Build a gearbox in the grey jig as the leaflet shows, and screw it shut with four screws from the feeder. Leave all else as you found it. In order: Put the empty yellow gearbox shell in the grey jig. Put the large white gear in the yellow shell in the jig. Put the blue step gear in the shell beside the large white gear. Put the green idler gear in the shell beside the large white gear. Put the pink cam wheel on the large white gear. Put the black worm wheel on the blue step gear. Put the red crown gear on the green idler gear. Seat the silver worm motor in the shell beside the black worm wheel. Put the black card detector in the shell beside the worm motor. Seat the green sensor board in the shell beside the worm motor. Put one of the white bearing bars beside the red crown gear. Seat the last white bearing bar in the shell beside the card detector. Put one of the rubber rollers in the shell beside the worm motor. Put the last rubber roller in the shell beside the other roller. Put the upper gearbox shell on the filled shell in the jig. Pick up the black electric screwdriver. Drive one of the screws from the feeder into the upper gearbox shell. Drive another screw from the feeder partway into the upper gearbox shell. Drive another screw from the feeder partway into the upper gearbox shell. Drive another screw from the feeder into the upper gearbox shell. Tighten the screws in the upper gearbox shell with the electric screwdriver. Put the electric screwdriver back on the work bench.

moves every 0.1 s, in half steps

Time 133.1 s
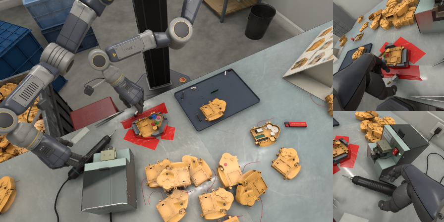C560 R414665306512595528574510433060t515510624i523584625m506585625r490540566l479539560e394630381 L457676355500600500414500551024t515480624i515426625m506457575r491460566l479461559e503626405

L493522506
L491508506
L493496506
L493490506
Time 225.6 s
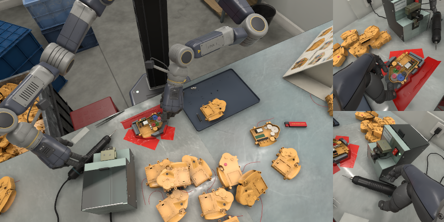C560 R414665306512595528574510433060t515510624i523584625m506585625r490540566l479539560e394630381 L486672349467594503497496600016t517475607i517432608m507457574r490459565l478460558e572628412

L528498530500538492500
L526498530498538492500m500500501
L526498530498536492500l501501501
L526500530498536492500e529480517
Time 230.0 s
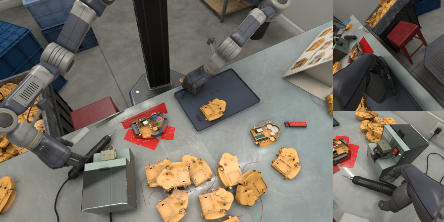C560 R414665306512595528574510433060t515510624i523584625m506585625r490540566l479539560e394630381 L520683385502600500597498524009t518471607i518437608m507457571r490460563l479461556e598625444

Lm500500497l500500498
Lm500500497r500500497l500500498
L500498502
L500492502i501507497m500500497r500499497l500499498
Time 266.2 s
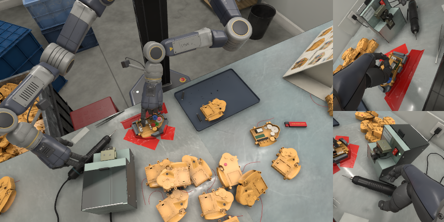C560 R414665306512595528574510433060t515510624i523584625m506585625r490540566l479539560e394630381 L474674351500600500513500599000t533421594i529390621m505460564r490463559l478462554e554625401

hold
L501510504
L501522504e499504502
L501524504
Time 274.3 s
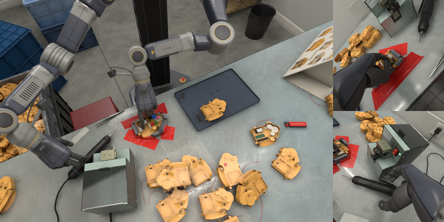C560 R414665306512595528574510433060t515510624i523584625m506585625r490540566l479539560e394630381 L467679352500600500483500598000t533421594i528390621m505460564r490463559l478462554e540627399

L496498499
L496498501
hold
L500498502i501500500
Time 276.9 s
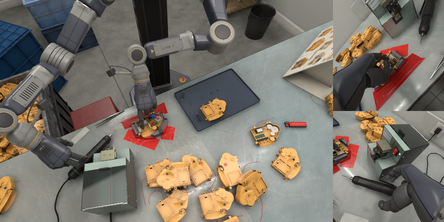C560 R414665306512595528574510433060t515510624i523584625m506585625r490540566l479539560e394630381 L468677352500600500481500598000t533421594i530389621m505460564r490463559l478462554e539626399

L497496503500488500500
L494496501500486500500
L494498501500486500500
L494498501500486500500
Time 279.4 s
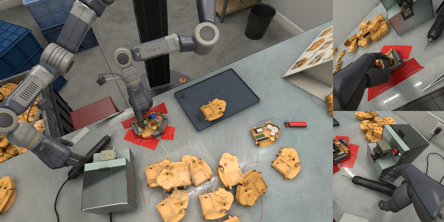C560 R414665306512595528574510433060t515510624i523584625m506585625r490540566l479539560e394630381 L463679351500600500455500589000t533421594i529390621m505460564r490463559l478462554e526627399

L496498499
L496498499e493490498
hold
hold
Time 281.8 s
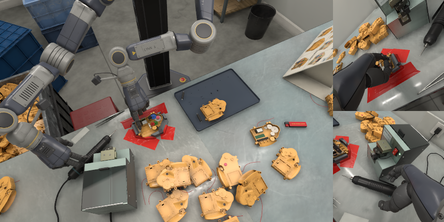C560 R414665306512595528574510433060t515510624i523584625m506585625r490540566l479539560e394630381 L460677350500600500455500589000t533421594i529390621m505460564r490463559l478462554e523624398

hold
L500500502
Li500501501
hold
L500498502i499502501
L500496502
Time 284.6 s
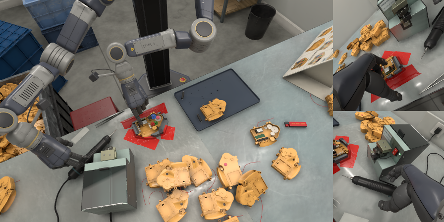C560 R414665306512595528574510433060t515510624i523584625m506585625r490540566l479539560e394630381 L460672350500600500455500589063t518505625i516398625m507458572r490461564l479462557e523622398

Li499497499
Lr500499501
Lr500499501l500499501
L502498500t499495501i499507501
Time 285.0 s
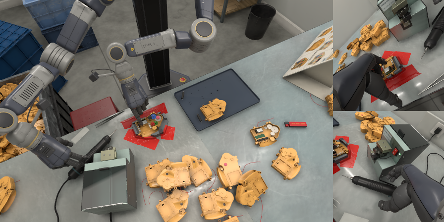C560 R414665306512595528574510433060t515510624i523584625m506585625r490540566l479539560e394630381 L460672350500600500455500589071t515512623i515395624m506456574r490460566l478461559e523622398

L506498490499498502500t500489501i500512501
L507498480499498504500t500486501i500512501
L510500475500498506500t500488498i500512493
L510500473500498506500t500489492i500512486
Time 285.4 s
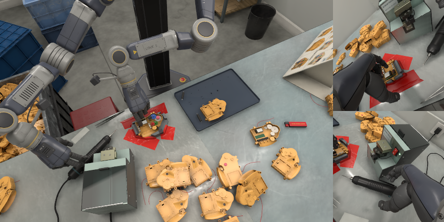C560 R414665306512595528574510433060t515510624i523584625m506585625r490540566l479539560e394630381 L461672345497600500454498589047t515496624i515413622m506456574r490460566l478461559e524622398

L510500473500496506500t500488485i501512483
L509500471t500490485i501510489
L509500471499498504500t501489489i501510495e501490498
L510502475500498506500t501488495i501510499
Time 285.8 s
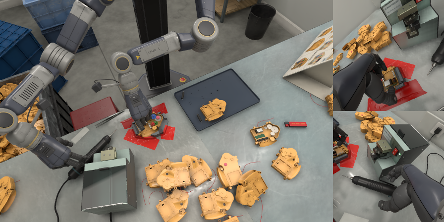C560 R414665306512595528574510433060t515510624i523584625m506585625r490540566l479539560e394630381 L463673338493600500452497588026t516482608i516427608m506456574r490460566l478461559e524621397

L511504477500498506500i501506499
L508508483499498504500t501497500i501504500
L504512493i500502500
L500514500t500501500
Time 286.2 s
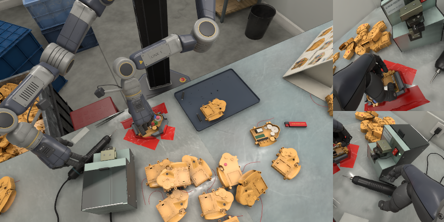C560 R414665306512595528574510433060t515510624i523584625m506585625r490540566l479539560e394630381 L464675334490600500451495587017t517477607i517433608m506456574r490460566l478461559e525622397

L500514502t500497499
L500512502t499499499i500502499
Lt500499500i500501500
Lt500499500i500501500
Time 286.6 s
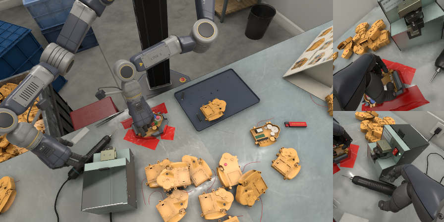C560 R414665306512595528574510433060t515510624i523584625m506585625r490540566l479539560e394630381 L464677334490600500451496587015t517475606i517434608m506456574r490460566l478461559e524623398

Lt501500500i500499500
Lt500498500
Lt500499500
hold
L503500503
L503504503
L500510502498502500500
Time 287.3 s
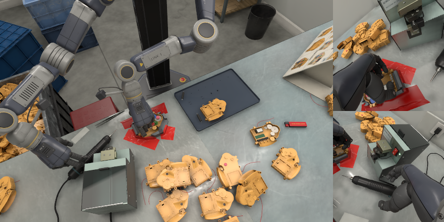C560 R414665306512595528574510433060t515510624i523584625m506585625r490540566l479539560e394630381 L464678334490600499451496587014t517473606i517433607m506456574r490460566l478461559e524623398

L500510502
L502508501
L500508502
L501506504
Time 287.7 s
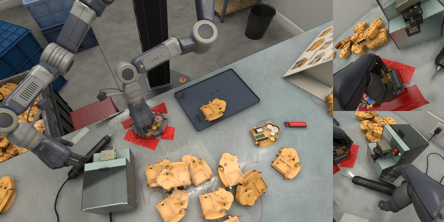C560 R414665306512595528574510433060t515510624i523584625m506585625r490540566l479539560e394630381 L464680334490600499452496588014t517473606i517433607m506456574r490460566l478461559e524624398

L501502504
hold
hold
hold
Lt500495500i500505500
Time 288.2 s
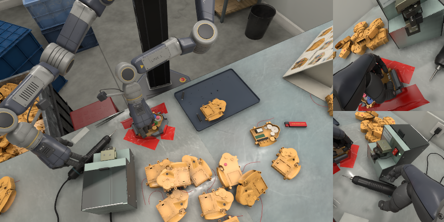C560 R414665306512595528574510433060t515510624i523584625m506585625r490540566l479539560e394630381 L464681334490600499452496588014t517473606i517433607m506456574r490460566l478461559e524625398

hold
hold
Lt500499500
Lt500500499i500502499m500500499
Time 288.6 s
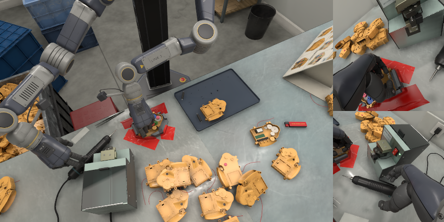C560 R414665306512595528574510433060t515510624i523584625m506585625r490540566l479539560e394630381 L464680334490600499452496588009t517470607i518436608m506456574r490460566l478461559e524625398

Lt501498498i501504498m500500497r500500497l501500498
hold
Lt501496498i501505498m500500497l501499497
Lm500500497r500500497
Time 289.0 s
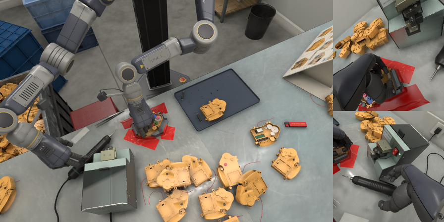C560 R414665306512595528574510433060t515510624i523584625m506585625r490540566l479539560e394630381 L464681334490600499452496588009t518470606i518437607m506456571r490460563l479460557e524625398

Lm500500497l501500498
Lt500496498m500500497r500500497l500500498
Lm500500497r500500497l500500498
hold
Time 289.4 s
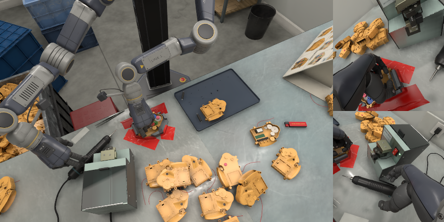C560 R414665306512595528574510433060t515510624i523584625m506585625r490540566l479539560e394630381 L464681334490600499452496588009t518470606i518437607m506456567r491460560l479460554e524625398

Lm500500497r500499497l500499498
L501496504
L502494501m500500497l500499498
L504494499m500499498r499499499l500499498
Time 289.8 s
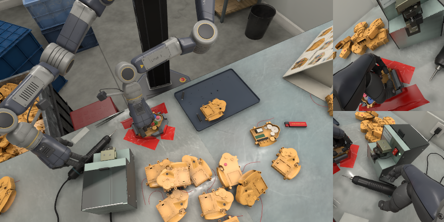C560 R414665306512595528574510433060t515510624i523584625m506585625r490540566l479539560e394630381 L464680334490600499452496588009t518470606i518437607m506456564r491459557l479459552e524625398

L505496497
L507498496
L507498496r500499499
hold
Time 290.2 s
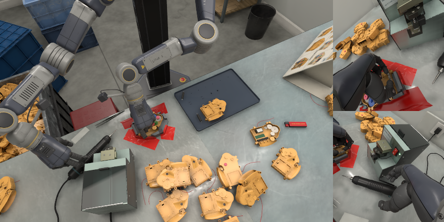C560 R414665306512595528574510433060t515510624i523584625m506585625r490540566l479539560e394630381 L465680333490600499452496588009t518470606i518437607m506455563r490458556l478458551e525624398

hold
hold
L501498504499500502500
L501498504497500505500
L503498503498500507500
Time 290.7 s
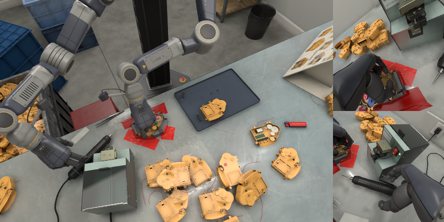C560 R414665306512595528574510433060t515510624i523584625m506585625r490540566l479539560e394630381 L465680333488599498452496588009t518470606i518437607m506455563r490458556l478458551e526625398

L503498503498500509500
L503500503496500509500
L501500504496500509500
L503500503498498509500
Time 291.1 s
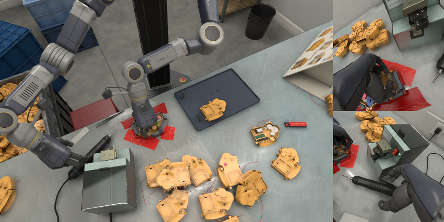C560 R414665306512595528574510433060t515510624i523584625m506585625r490540566l479539560e394630381 L465680333481598496452495588009t518470606i518437607m506455563r490458556l478458551e530627399

L502498501498498509500
L500498502496500507500e515500500
L503498503496500507500
L505498503496500509500
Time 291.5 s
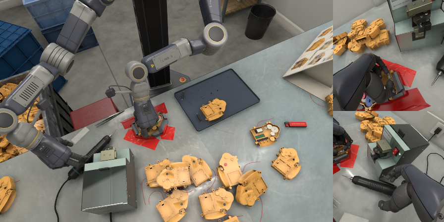C560 R414665306512595528574510433060t515510624i523584625m506585625r490540566l479539560e394630381 L465680333475597493452494587009t518470606i518437607m506455563r490458556l478458551e533628399

L503500503498500509500
L503500503498500509500
L501500504496500509500
L502498501496498507500
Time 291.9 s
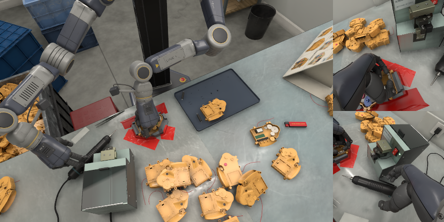C560 R414665306512595528574510433060t515510624i523584625m506585625r490540566l479539560e394630381 L465680333469595491452493587009t518470606i518437607m506455563r490458556l478458551e537630400

L502498501498500507500
L501500504499500504500
hold
L500498502
hold
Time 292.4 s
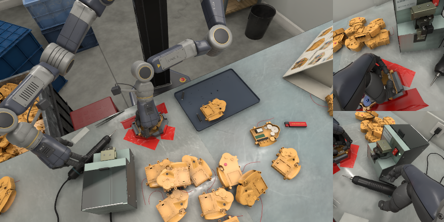C560 R414665306512595528574510433060t515510624i523584625m506585625r490540566l479539560e394630381 L465680333467594490452492587009t518470606i518437607m506455563r490458556l478458551e538631401

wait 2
L502500501
hold
L502502501
hold
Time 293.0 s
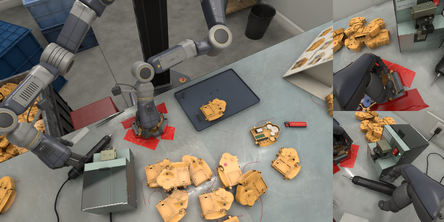C560 R414665306512595528574510433060t515510624i523584625m506585625r490540566l479539560e394630381 L465680333467594490452492587009t518470606i518437607m506455563r490458556l478458551e538631401

L502500501
hold
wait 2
L501498504500500498500
L501498504499500496500
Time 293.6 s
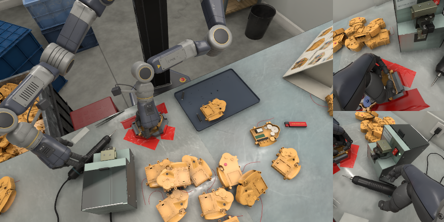C560 R414665306512595528574510433060t515510624i523584625m506585625r490540566l479539560e394630381 L465681333468594490452493587009t518470606i518437607m506455563r490458556l478458551e538631401

L499498502500500494500
L499500502500500494500
L500500502500500494500
L500498502502500493500
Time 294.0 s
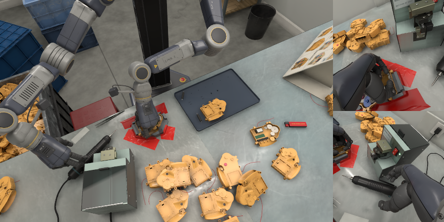C560 R414665306512595528574510433060t515510624i523584625m506585625r490540566l479539560e394630381 L465681333472596491452494587009t518470606i518437607m506455563r490458556l478458551e536630400

L500498502502500493500
L500498502500500494500
hold
hold
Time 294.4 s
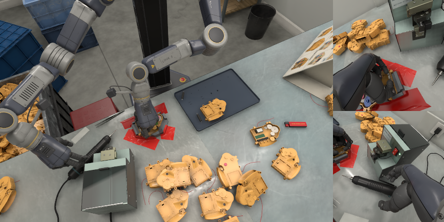C560 R414665306512595528574510433060t515510624i523584625m506585625r490540566l479539560e394630381 L465681333476597492451495587009t518470606i518437607m506455563r490458556l478458551e534629400

L500500502500500498500
hold
L500500502501500498500
L500500502501498496500
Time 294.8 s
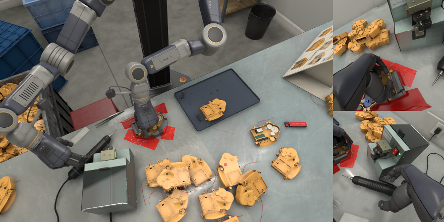C560 R414665306512595528574510433060t515510624i523584625m506585625r490540566l479539560e394630381 L465681333478597492451496587009t518470606i518437607m506455563r490458556l478458551e533629400

hold
hold
hold
hold
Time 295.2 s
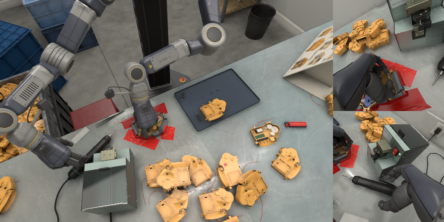C560 R414665306512595528574510433060t515510624i523584625m506585625r490540566l479539560e394630381 L465681333479597492451496587009t518470606i518437607m506455563r490458556l478458551e532628399

hold
hold
hold
hold
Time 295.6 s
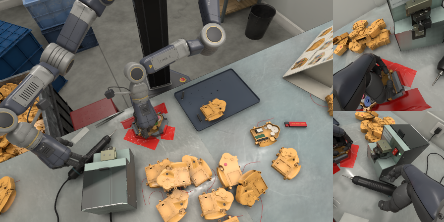C560 R414665306512595528574510433060t515510624i523584625m506585625r490540566l479539560e394630381 L465681333479597492451496587009t518470606i518437607m506455563r490458556l478458551e532628399

hold
hold
hold
hold
